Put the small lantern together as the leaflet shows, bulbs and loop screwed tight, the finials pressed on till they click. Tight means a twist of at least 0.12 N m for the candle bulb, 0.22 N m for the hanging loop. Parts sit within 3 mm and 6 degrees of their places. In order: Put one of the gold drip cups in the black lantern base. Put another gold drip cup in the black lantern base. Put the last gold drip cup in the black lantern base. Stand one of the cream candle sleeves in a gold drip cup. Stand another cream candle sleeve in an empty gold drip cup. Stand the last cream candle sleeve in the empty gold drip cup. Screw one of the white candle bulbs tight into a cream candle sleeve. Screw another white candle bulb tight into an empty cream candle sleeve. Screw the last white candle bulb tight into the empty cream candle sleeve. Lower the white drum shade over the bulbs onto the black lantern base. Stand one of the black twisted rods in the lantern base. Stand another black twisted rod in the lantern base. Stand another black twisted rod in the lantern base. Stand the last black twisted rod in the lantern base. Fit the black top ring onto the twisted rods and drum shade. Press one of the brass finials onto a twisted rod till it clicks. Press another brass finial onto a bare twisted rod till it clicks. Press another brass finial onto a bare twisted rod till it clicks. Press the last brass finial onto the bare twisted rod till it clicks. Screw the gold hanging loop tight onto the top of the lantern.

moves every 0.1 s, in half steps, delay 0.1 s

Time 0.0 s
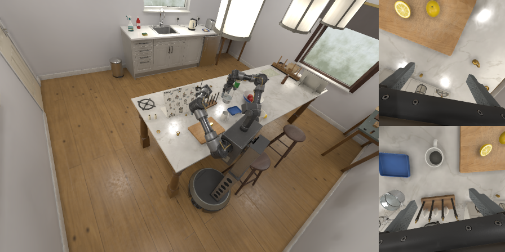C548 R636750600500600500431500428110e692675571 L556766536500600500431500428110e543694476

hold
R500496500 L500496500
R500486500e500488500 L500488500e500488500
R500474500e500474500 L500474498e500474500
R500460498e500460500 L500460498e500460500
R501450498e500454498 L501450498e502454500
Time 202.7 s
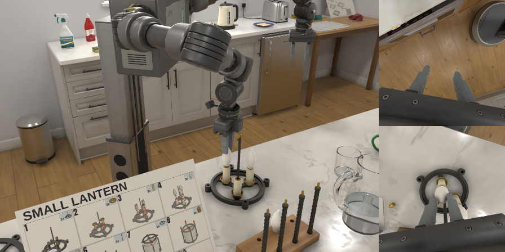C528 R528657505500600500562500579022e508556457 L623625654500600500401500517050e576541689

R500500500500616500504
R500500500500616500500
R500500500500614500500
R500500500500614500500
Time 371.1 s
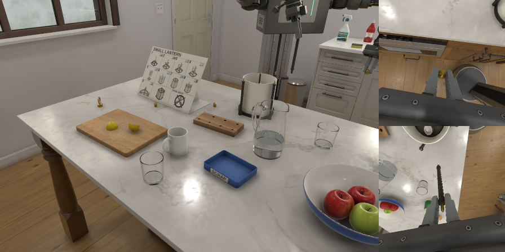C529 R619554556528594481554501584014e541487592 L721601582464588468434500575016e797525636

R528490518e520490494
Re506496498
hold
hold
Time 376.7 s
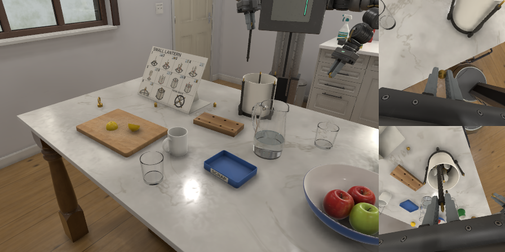C529 R573551596516594470588501548014e520485661 L668601568453588489479500598016e760525577

R504558498 L509520442
R506582504 L515526418500498500500
R506586506500500498500 L517524414500496500500
R504590508 L517520424
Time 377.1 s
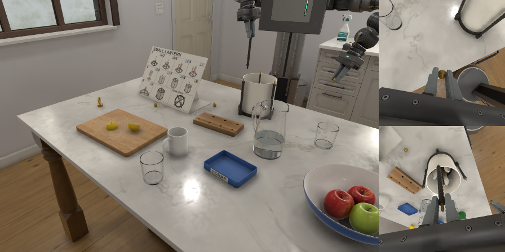C529 R574563596516594470588501548014e519490659 L670605556453588490478500598016e761526577

R500590506e492556486 L511516442
R500590502e494554486 L504510466
R498592500e498558484 L502504486
R500592500e496562486
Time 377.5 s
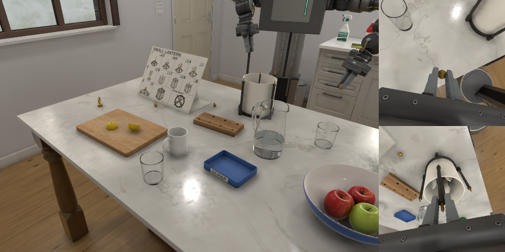C529 R574581596517594470588500548014e517502656 L672608546453588490478500597016e759528576

R500586502
R500572504
R500556502
R500530500
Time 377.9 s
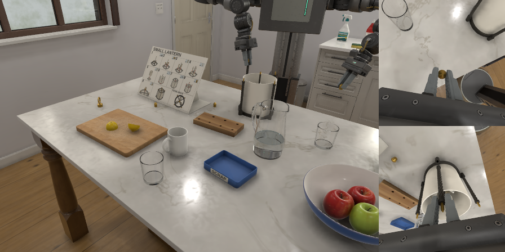C529 R574598596517594470588500548014e516514653 L672608546453588489477500597016e759528576

hold
R500500502
R500498502
hold
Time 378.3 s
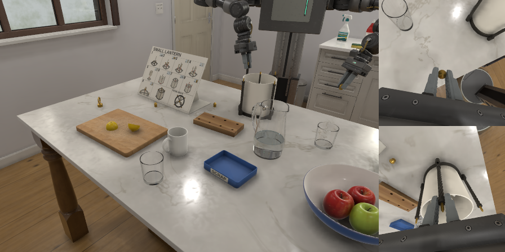C529 R574600596517594470588500548014e516517653 L672608546453588489477500597016e759528576

hold
hold
hold
R500498500 L498498500
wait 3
R500502500
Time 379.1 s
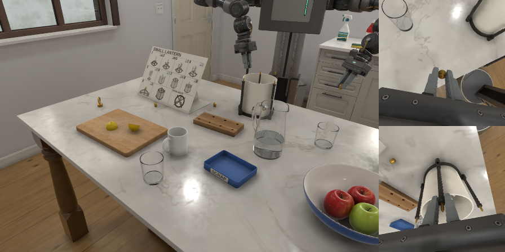C529 R574600596517594470588500548014e516517653 L672608546453588489477500597016e759527576

R500506500
R500510502
R498512502
R498512502
